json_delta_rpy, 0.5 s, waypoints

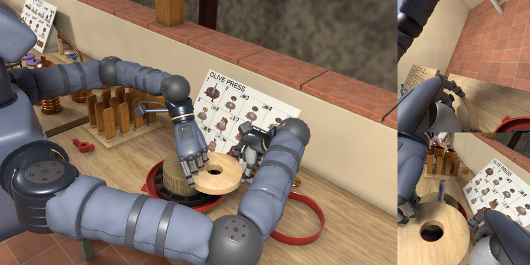R 537 -220 229, -30 15 -94, 45 89 0, 45, tips 9 8 124, 12 92 125, 6 44 64, -10 41 57, -22 41 52. L 424 -165 228, 21 -10 -97, 45 89 0, 44, tips 22 -7 125, 18 -88 126, 6 -44 64, -10 -41 58, -21 -40 52. Base. Camera 5 -737 833, 50 66 -56, 81 -58 4

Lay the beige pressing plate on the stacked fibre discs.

{"right": {"position": {"x": 8.2, "y": 111.2, "z": 61.2}, "rotation": {"roll": 0.1, "pitch": 0.5, "yaw": 0.5}, "grip": 0.31, "thumb": {"thumb_x": 6.8, "thumb_y": 7.8, "thumb_z": 0.4}, "index": {"index_x": 4.0, "index_y": -12.9, "index_z": 1.1}, "middle": {"middle_x": 0.0, "middle_y": 1.0, "middle_z": -0.8}, "ring": {"ring_x": -0.5, "ring_y": 0.6, "ring_z": -0.5}, "little": {"little_x": 0.2, "little_y": 0.5, "little_z": -0.5}}, "left": {"position": {"x": 18.1, "y": 108.2, "z": 62.6}, "rotation": {"roll": -0.2, "pitch": -0.4, "yaw": 0.9}, "grip": 0.31, "thumb": {"thumb_x": -6.6, "thumb_y": -8.4, "thumb_z": 0.0}, "index": {"index_x": -2.3, "index_y": 12.9, "index_z": -0.2}, "middle": {"middle_x": 0.0, "middle_y": -1.4, "middle_z": -1.9}, "ring": {"ring_x": -1.0, "ring_y": -0.8, "ring_z": -0.9}, "little": {"little_x": -0.2, "little_y": -1.6, "little_z": -1.5}}, "base": {"forward": -0.1, "left": 0.0, "turn_left": 0.0}}
